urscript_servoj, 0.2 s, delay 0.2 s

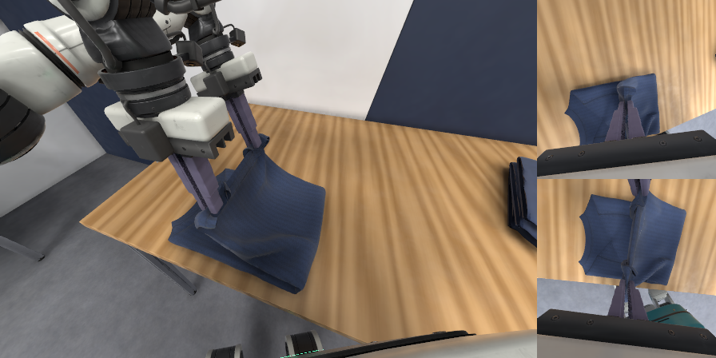R joints 134 -3 -108 86 -42 84 104, 346 59 168, -4 -9 -100, -46 -88 10, 8. L joints 102 7 -82 54 -66 97 25, 518 -27 167, -16 -31 -94, -43 -83 35, 7. Torso joints 238. Base. Head -8 45. Camera 150 -11 409, 70 -10 -71, -14 -99 0
servoj([2.3398, -0.0580, -1.8787, 1.4956, -0.7342, 1.4619, 1.8170]) # right
rq_move(240) # right
servoj([1.7883, 0.1180, -1.4330, 0.9392, -1.1528, 1.6858, 0.4300]) # left
rq_move(242) # left
set_torso([0.238])
set_base([0.000, 0.000, 0.0000])
set_head([-0.1407, 0.7871])

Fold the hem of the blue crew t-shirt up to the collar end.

servoj([2.3172, -0.0915, -1.8919, 1.4690, -0.7447, 1.4536, 1.8165]) # right
rq_move(244) # right
servoj([1.7708, 0.1319, -1.4441, 0.9488, -1.1661, 1.6762, 0.4171]) # left
rq_move(244) # left
set_base([0.000, 0.000, -0.0001])
